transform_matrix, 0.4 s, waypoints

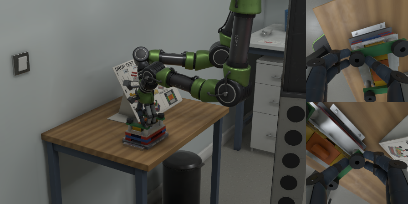R 506 -95 111, 3 -4 -100, 54 -84 5, 26, tips 0 -23 146, 12 20 147, -12 19 147. L 465 43 112, -4 2 -100, 78 -62 -4, 26, tips 0 23 145, 12 -20 147, -12 -20 146. Base. Camera -44 1783 848, 25 -91 -34, -96 -26 0
right matrix: 0.839 0.544 0.028 0.506 0.545 -0.838 -0.037 -0.095 0.003 0.046 -0.999 0.111; gripper: 0.026; thumb: 0.000 -0.023 0.146; index: 0.012 0.020 0.147; middle: -0.012 0.019 0.147
left matrix: 0.625 0.780 -0.036 0.465 0.781 -0.625 0.018 0.043 -0.009 -0.039 -0.999 0.112; gripper: 0.026; thumb: 0.000 0.023 0.145; index: 0.012 -0.020 0.147; middle: -0.012 -0.020 0.146
base: 0.000 0.000 0.000

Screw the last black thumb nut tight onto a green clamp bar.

right matrix: 0.997 -0.079 -0.007 0.506 -0.079 -0.996 -0.041 -0.094 -0.004 0.041 -0.999 0.112; gripper: 0.006; thumb: 0.000 -0.012 0.142; index: 0.012 0.011 0.144; middle: -0.012 0.010 0.144
left matrix: 0.973 0.232 -0.012 0.465 0.233 -0.972 0.035 0.043 -0.004 -0.037 -0.999 0.112; gripper: 0.004; thumb: 0.000 0.002 0.137; index: 0.012 -0.005 0.142; middle: -0.012 -0.005 0.141
